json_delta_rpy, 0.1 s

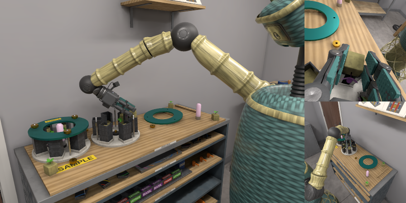R 725 -59 1027, -57 -58 -59, -72 69 2, 35. Base. Camera 46 690 1362, 56 -78 -28, -81 -59 0

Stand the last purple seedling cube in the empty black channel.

{"arm": {"grip": 0.28}}
